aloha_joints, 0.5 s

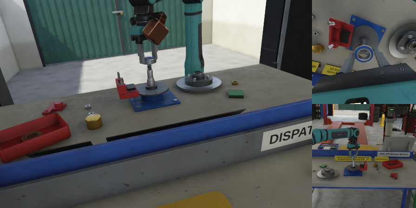R joints 53 -5 100 0 85 -74, 388 -439 171, 0 0 -100, -34 94 0, 57. Camera 1168 -785 371, -82 38 -42, 45 89 -8
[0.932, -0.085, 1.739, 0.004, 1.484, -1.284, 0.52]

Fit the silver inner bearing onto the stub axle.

[0.931, -0.079, 1.847, 0.004, 1.369, -1.284, 0.43]
